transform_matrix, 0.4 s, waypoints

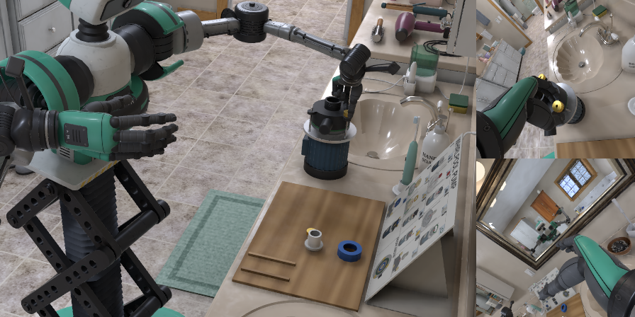R 426 -334 585, 31 95 -4, 95 -31 6, 96, tips 15 -12 123, 21 106 124, 4 106 125, -13 107 122, -28 104 102. L 467 538 230, 1 0 -100, 44 -90 0, 30, tips 15 -24 124, 24 -70 125, 6 -70 125, -10 -40 66, -21 -39 60. Base. Camera 1015 -1106 1077, -41 75 -51, 87 50 4
right matrix: -0.047 0.950 0.309 0.426 0.059 -0.306 0.950 -0.334 0.997 0.063 -0.042 0.585; gripper: 0.096; thumb: 0.015 -0.012 0.123; index: 0.021 0.106 0.124; middle: 0.004 0.106 0.125; ring: -0.013 0.107 0.122; little: -0.028 0.104 0.102
left matrix: 0.900 0.437 0.007 0.467 0.437 -0.900 0.001 0.538 0.006 0.002 -1.000 0.230; gripper: 0.030; thumb: 0.015 -0.024 0.124; index: 0.024 -0.070 0.125; middle: 0.006 -0.070 0.125; ring: -0.010 -0.040 0.066; little: -0.021 -0.039 0.060
base: 0.000 0.000 0.000

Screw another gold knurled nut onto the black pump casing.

right matrix: -0.047 0.950 0.309 0.426 0.060 -0.306 0.950 -0.334 0.997 0.063 -0.042 0.584
left matrix: 0.768 0.641 -0.009 0.467 0.641 -0.768 0.006 0.538 -0.003 -0.010 -1.000 0.229; index: 0.024 -0.068 0.125
